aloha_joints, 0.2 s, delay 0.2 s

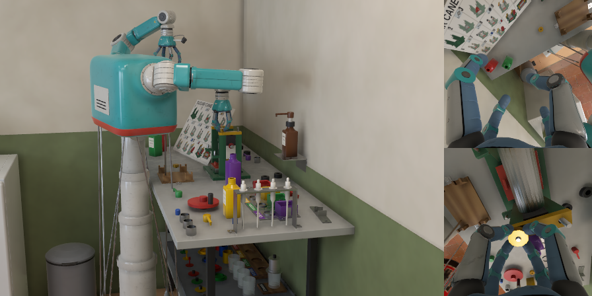R joints 79 40 -74 114 85 -87 168, 371 -95 219, 1 0 -100, 19 -98 0, 23, tips 0 -18 123, 19 0 122, 0 19 123, -18 0 123. L joints 80 89 -37 118 -57 115 -31, 310 348 479, -1 0 -100, -1 -100 0, 38, tips 0 25 123, 63 0 123, 0 -27 123, -63 0 123. Torso joints 589. Base. Camera -792 -2230 646, 47 86 -21, 88 -48 0
[1.405, 1.550, -0.653, 2.067, -0.997, 2.005, -0.548, 0.30, 0.000, 0.025, 0.123, 0.063, 0.000, 0.123, 0.000, -0.027, 0.123, -0.063, 0.000, 0.123, 1.374, 0.695, -1.290, 1.986, 1.480, -1.526, 2.938, 0.18, 0.000, -0.018, 0.123, 0.019, 0.000, 0.122, 0.000, 0.019, 0.123, -0.018, 0.000, 0.123, 0.589, 0.000, 0.000, 0.000]

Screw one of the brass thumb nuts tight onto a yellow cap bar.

[1.405, 1.549, -0.653, 2.067, -0.997, 2.005, -0.548, 0.30, 0.000, 0.025, 0.123, 0.063, 0.000, 0.123, 0.000, -0.027, 0.123, -0.063, 0.000, 0.123, 1.374, 0.697, -1.289, 1.987, 1.482, -1.525, 2.921, 0.24, 0.000, -0.022, 0.124, 0.022, 0.000, 0.123, 0.000, 0.023, 0.123, -0.022, 0.000, 0.123, 0.589, 0.000, 0.000, 0.001]
